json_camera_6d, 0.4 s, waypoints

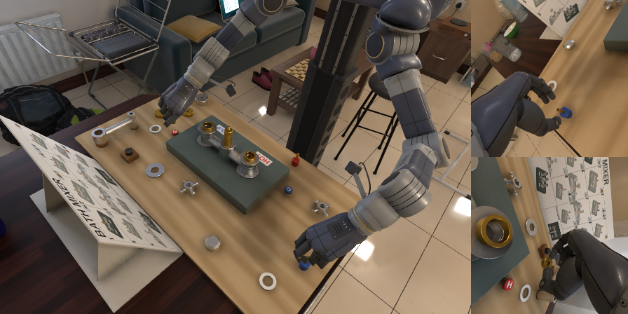R -199 -110 904, -54 46 70, -34 65 -68, 9, tips 17 30 107, 18 63 108, 6 44 64, -10 42 57, -22 42 52. L 173 213 670, -10 69 72, 95 -14 26, 32, tips 15 -23 125, 24 -70 125, 6 -70 125, -10 -40 66, -22 -39 60. Base. Camera 713, 7 -68 -73
{"right": {"position": [-0.199, -0.110, 0.904], "rotation": [0.770, 0.607, 0.196, -0.336, 0.647, -0.684], "gripper": 0.009, "thumb": [0.017, 0.030, 0.107], "index": [0.018, 0.063, 0.108], "middle": [0.006, 0.044, 0.064], "ring": [-0.010, 0.042, 0.057], "little": [-0.022, 0.042, 0.052]}, "left": {"position": [0.173, 0.213, 0.670], "rotation": [-0.285, -0.713, 0.640, 0.954, -0.144, 0.264], "gripper": 0.032, "thumb": [0.015, -0.023, 0.125], "index": [0.024, -0.070, 0.125], "middle": [0.006, -0.070, 0.125], "ring": [-0.010, -0.040, 0.066], "little": [-0.022, -0.039, 0.060]}, "base": [0.000, 0.000, 0.000]}

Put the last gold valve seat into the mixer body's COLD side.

{"right": {"position": [-0.102, -0.114, 0.884], "rotation": [0.779, 0.591, 0.210, -0.313, 0.657, -0.685], "gripper": 0.000, "thumb": [0.018, 0.035, 0.104], "index": [0.019, 0.056, 0.105], "middle": [0.006, 0.045, 0.063], "ring": [-0.010, 0.043, 0.056], "little": [-0.022, 0.042, 0.051]}, "left": {"position": [0.173, 0.213, 0.670], "rotation": [-0.290, -0.712, 0.640, 0.952, -0.149, 0.266], "gripper": 0.032, "thumb": [0.015, -0.023, 0.125], "index": [0.024, -0.070, 0.126], "middle": [0.006, -0.070, 0.125], "ring": [-0.010, -0.041, 0.065], "little": [-0.022, -0.039, 0.060]}, "base": [0.000, 0.000, 0.000]}
